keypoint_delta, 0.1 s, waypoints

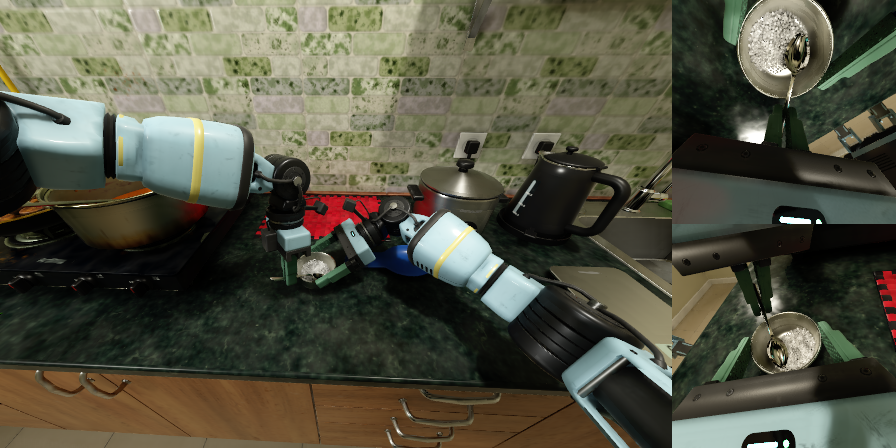R -43 372 358, -85 46 -26, -29 1 96, 91. L -96 360 314, -3 98 -21, 53 -16 -83, 7. Camera 414, 0 58 81, 100 0 0

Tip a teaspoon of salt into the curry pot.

R500501500498498506502499495 L495501524518483463518489449
